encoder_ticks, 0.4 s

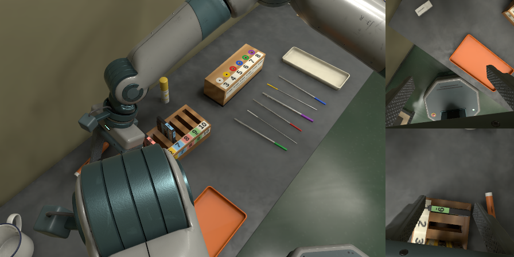R joints -66 138 41 83 123 -38 -19, 757 -330 89, 32 27 -91, 65 -76 0, 84. L joints 103 4 -80 75 -80 103 -106, 616 -69 282, 0 0 -100, 0 -100 0, 128. Torso joints 646. Camera 584 18 754, -5 -57 -82, -100 7 1
1297,3622,2512,2988,3450,1615,1831,84,3216,2093,1135,2906,1134,3223,838,128,646

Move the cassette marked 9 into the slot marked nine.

1300,3629,2493,2989,3465,1632,1822,84,3216,2093,1135,2906,1134,3223,838,128,646
